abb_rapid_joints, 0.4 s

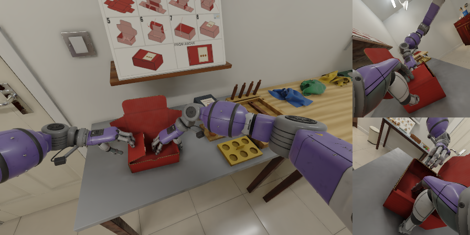R joints 85 37 -79 78 101 -53 -61, 516 -80 14, 2 3 -100, 4 100 4, 96, tips 15 -8 123, 21 101 126, 4 105 125, -13 107 121. L joints 97 43 -100 70 -16 53 78, 521 89 82, -2 -51 -86, -7 86 -50, 46, tips 15 -16 124, 23 -77 125, 6 -76 125, -10 -40 66. Torso joints 440. Base. Head -15 42. Camera 161 -21 530, 72 -19 -67, -26 -97 0
T_ROB_R: MoveAbsJ [84.8,36.7,-78.6,78.1,101.5,-53.5,-60.9], vmax, fine, tool0;
T_ROB_R: g_MoveTo 96.0;
T_ROB_R: Set_thumb [15.4,-8.4,122.8];
T_ROB_R: Set_index [20.6,101.2,125.6];
T_ROB_R: Set_middle [4.0,105.0,124.9];
T_ROB_R: Set_ring [-12.5,106.7,121.3];
T_ROB_L: MoveAbsJ [96.8,42.6,-100.0,70.3,-16.0,53.2,77.9], vmax, fine, tool0;
T_ROB_L: g_MoveTo 45.6;
T_ROB_L: Set_thumb [14.8,-16.2,124.4];
T_ROB_L: Set_index [23.4,-77.5,125.3];
T_ROB_L: Set_middle [6.3,-76.1,124.7];
T_ROB_L: Set_ring [-10.0,-40.3,66.2];
Set_torso [439.6];
Set_base [0.0,0.0,0.0];
Set_head [-15.0,41.9];

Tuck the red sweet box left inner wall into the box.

T_ROB_R: MoveAbsJ [85.5,35.3,-80.9,76.4,98.8,-54.6,-58.7], vmax, fine, tool0;
T_ROB_R: g_MoveTo 82.8;
T_ROB_R: Set_thumb [15.2,-8.1,122.9];
T_ROB_R: Set_index [21.6,106.3,123.6];
T_ROB_R: Set_middle [3.3,89.8,128.5];
T_ROB_R: Set_ring [-12.6,106.9,121.3];
T_ROB_L: MoveAbsJ [101.5,38.3,-106.2,72.2,-22.1,46.4,85.4], vmax, fine, tool0;
T_ROB_L: g_MoveTo 47.0;
T_ROB_L: Set_thumb [14.9,-16.0,124.4];
T_ROB_L: Set_index [23.6,-78.3,125.5];
T_ROB_L: Set_middle [6.4,-78.7,125.3];
T_ROB_L: Set_ring [-10.0,-40.3,66.9];
Set_base [0.0,0.1,0.0];
